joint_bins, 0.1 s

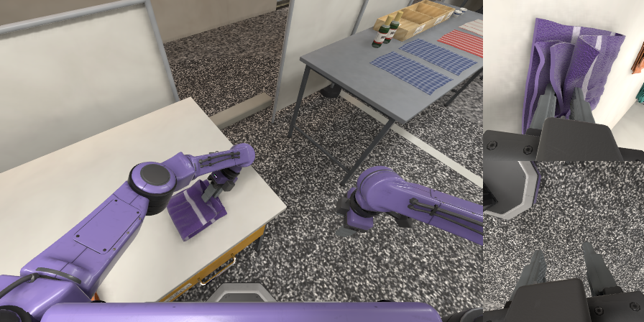R joints 79 87 81 139 -78 -92 8, 329 -290 930, 0 0 -100, 96 -29 0, 51. L joints 71 -5 62 40 -40 -131 -49, 467 121 811, -41 59 -70, -40 57 71, 23. Torso joints 818. Base. Head 0 54. Camera 123 -1 1524, 58 0 -81, 0 -100 0

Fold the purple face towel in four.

128 128 128 128 128 128 128 139 129 131 130 133 127 128 130 91 128 128 128 128 128 128
